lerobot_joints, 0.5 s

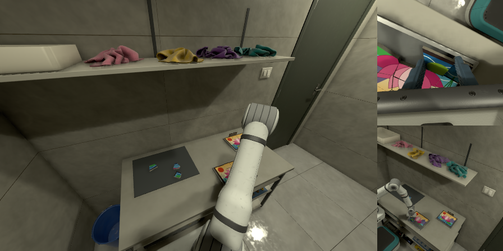R joints 53 44 118 -1 18 -82, 337 -364 43, 0 0 -100, -50 87 0, 50. Torso joints 484. Base. Camera 5 115 824, 76 -32 -56, -39 -92 0
{"j1.pos": 52.6, "j2.pos": 44.0, "j3.pos": 117.7, "j4.pos": -0.7, "j5.pos": 18.1, "j6.pos": -81.8, "grip.pos": 45, "t1.pos": 484.0, "forward.pos": 0.0, "left.pos": 0.0, "turn_left.pos": 0.0}

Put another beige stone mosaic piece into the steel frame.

{"j1.pos": 52.7, "j2.pos": 45.2, "j3.pos": 117.4, "j4.pos": 0.7, "j5.pos": 17.5, "j6.pos": -83.8, "grip.pos": 41, "t1.pos": 484.0, "forward.pos": 0.1, "left.pos": 0.0, "turn_left.pos": 0.0}
